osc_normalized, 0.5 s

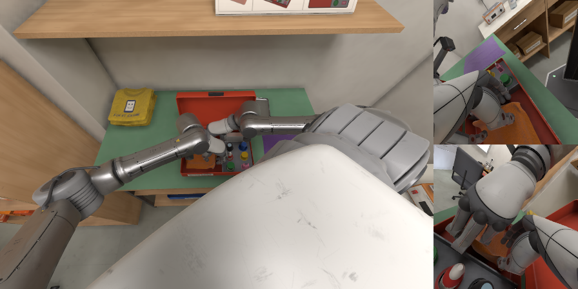R 420 -284 49, 11 14 -98, 61 77 18, 30, tips 15 27 134, 25 74 135, 7 74 135, -11 44 71. L 352 -229 51, 11 14 -98, 61 77 17, 31, tips 15 -27 134, 26 -74 135, 7 -74 135, -11 -43 71. Base. Head -40 60. Camera 106 -47 711, 39 -32 -86, -64 -77 0

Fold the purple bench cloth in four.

[-0.025, -0.042, 0.287, -0.030, 0.027, -0.043, 0.41, 0.000, 0.000, 0.000, 0.000, 0.000, 0.000, 0.000, 0.000, 0.000, 0.000, 0.000, 0.000, 0.182, 0.219, 0.349, -0.062, 0.028, 0.199, 0.42, 0.000, 0.000, 0.000, 0.000, 0.000, 0.000, 0.000, 0.010, -0.001, 0.000, 0.000, 0.000, 0.000, 0.000, 0.000, 0.000, 0.000]
